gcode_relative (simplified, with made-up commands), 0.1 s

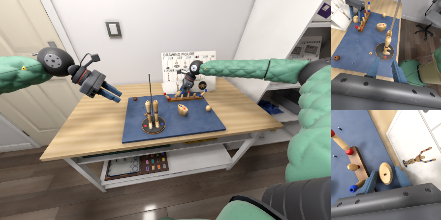R 800 -340 34, 15 38 -92, 93 -36 0, 52. L 585 48 218, -9 -71 -70, -99 14 -2, 35. Camera 142 -26 486, 73 -22 -65, -29 -96 0

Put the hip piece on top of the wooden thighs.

T1 G91 G1 X0.1 Y0.6 Z-0.5 A0.0 B0.0 C0.0 S12.1
